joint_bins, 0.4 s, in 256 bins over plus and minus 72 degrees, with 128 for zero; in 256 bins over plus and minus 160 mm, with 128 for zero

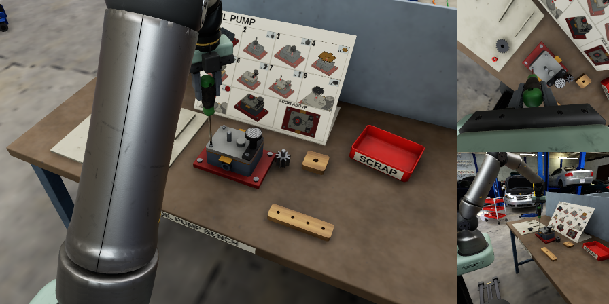R joints 4 29 25 91 -13 63 156, 564 131 240, 0 0 -100, 74 -67 0, 33. Torso joints 588. Camera -47 -217 741, 64 31 -70, 43 -90 -1

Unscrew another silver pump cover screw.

141 131 147 128 117 130 50 0 127
